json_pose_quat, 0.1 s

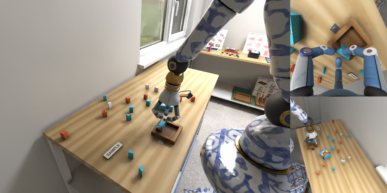R 411 -34 57, 5 4 -100, -23 97 3, 21, tips 0 -19 133, 16 9 133, -16 9 133. Base. Camera 247 479 489, 40 -75 -52, -87 -50 5
{"arm": {"position": [0.411, -0.034, 0.057], "rotation": [0.027, -0.114, 0.993, 0.017], "gripper": 0.021, "thumb": [0.000, -0.019, 0.133], "index": [0.016, 0.009, 0.133], "middle": [-0.016, 0.009, 0.133]}, "base": [0.000, 0.000, 0.000]}

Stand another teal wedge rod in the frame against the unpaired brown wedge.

{"arm": {"position": [0.421, 0.017, 0.072], "rotation": [0.019, -0.031, 0.999, 0.017], "gripper": 0.023, "thumb": [0.000, -0.020, 0.133], "index": [0.017, 0.010, 0.133], "middle": [-0.017, 0.009, 0.133]}}
